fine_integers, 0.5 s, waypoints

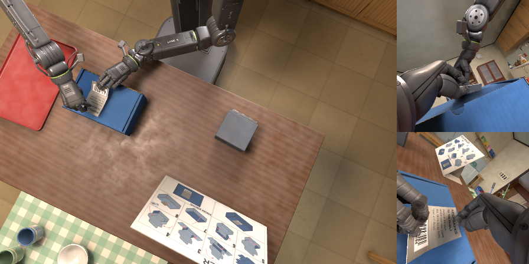R 569 -96 116, 14 15 -98, 69 70 21, 0, tips 11 37 102, 20 40 105, 4 42 105, -8 35 51, -18 33 46. L 484 -90 103, 79 -44 -43, -50 -3 -87, 0, tips 13 -35 104, 20 -42 105, 5 -46 105, -8 -36 47, -18 -35 43. Base. Camera 607 341 1047, -12 -5 -99, -41 91 1
56920,-9577,11564,11531,28219,2927,0,1117,3698,10228,1988,4001,10489,360,4204,10537,-812,3452,5060,-1814,3333,4594,48401,-9031,10254,-14641,18559,-13710,0,1285,-3488,10379,2010,-4229,10504,525,-4645,10483,-846,-3570,4723,-1831,-3546,4307,0,0,0

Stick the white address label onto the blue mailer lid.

56907,-8976,11318,11525,28201,2950,0,1063,3863,10159,2036,3970,10514,379,4135,10464,-815,3457,5044,-1795,3331,4594,48388,-9031,10294,-14837,18313,-13572,8,1562,-4110,10164,1844,-3663,10298,494,-4424,10374,-890,-3506,4781,-1803,-3553,4316,-2,0,2
